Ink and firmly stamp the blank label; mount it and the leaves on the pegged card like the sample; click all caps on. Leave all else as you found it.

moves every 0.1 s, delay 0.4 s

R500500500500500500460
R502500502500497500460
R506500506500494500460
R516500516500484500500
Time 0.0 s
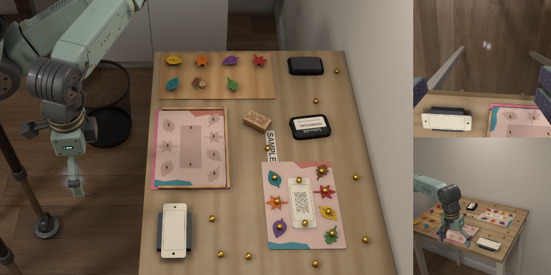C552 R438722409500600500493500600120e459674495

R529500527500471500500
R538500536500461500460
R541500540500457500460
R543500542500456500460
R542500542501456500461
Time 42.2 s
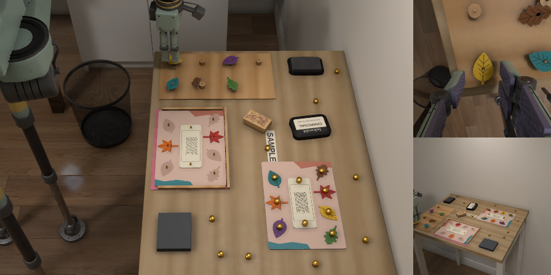C552 R478741515500600500486500401042e394692548

R500506500
hold
hold
hold
R500500500500500500487
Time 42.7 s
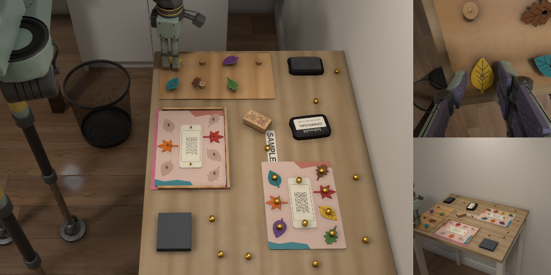C552 R478747515500600500484500401037e395695548

hold
hold
hold
hold
hold
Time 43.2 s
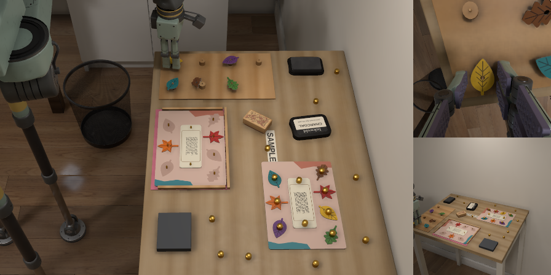C552 R478747515500600500484500401033e395695548

R500495500500500500495
R500488500
R502483494500502500500
R506483484500504500500
R511488469500507501500
R516494454500511501500
R519499445499513500500
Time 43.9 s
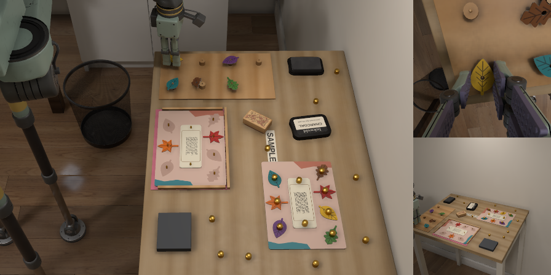C552 R478746514500600500484500401027e395694548

R520500442499514499500
R521500441499514500500
R521500440500514500500
R521501439500514500500
R521500440499514499500
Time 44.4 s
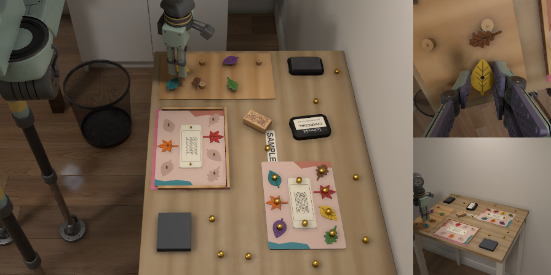C552 R484740496500600501469500405026e411688547

R521500440499514499500
R522500440499514499500
R519504447499513500500
R514510460499510500500
R509514475499506499500
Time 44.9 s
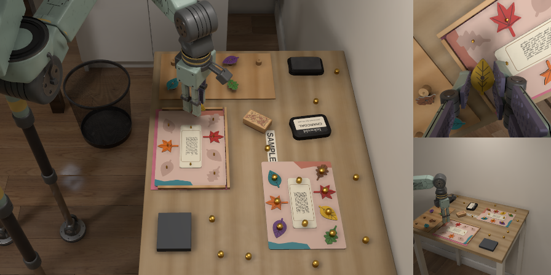C552 R494740468499600501448501415026e442683538

R505514488
R502509497
R500504500
hold
hold
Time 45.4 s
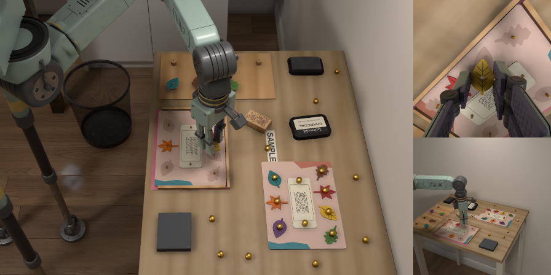C552 R503744440500600500430500429026e465683522

hold
R501502500e502506500
R502505500500499500500e502506500
R502506500
R500505500
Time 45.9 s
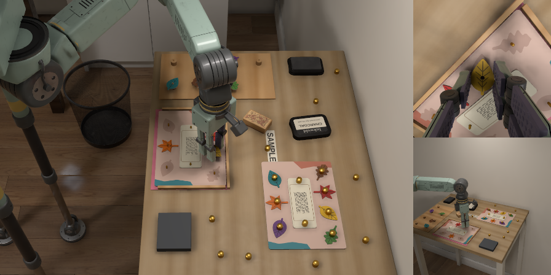C552 R504746439500600500430500429026e465684522

R499504500
R500503500
hold
hold
hold
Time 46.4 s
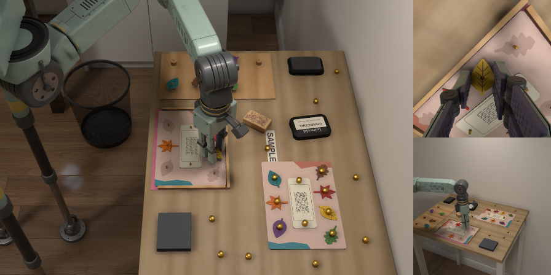C552 R504748439500600500430500428026e466686522

R500500500500500500510
R500500500500500500508
hold
hold
R499496501500501500500
R498488504500502500500
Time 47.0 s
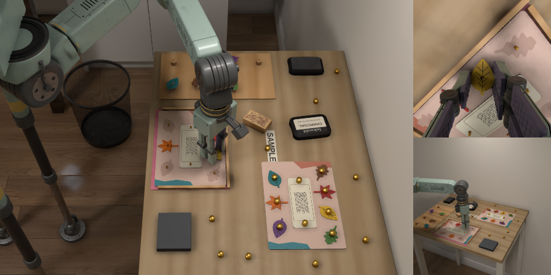C552 R504749439500600500430500428028e466687522

R493478514500509500500
R486469528500520500500
R479471542500530500500
R474484552500537500500
R472496557501541500500
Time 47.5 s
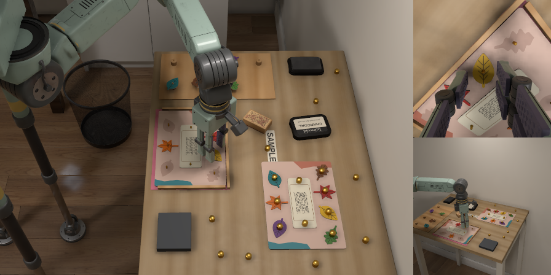C552 R504746441500600500428500430035e465686522

R472500558501542501500e441511532
R472500558501542501500e432497526
R472500557501541501500e430496520
R474503551500537501500e437503514
R479508541500530501500e451509509
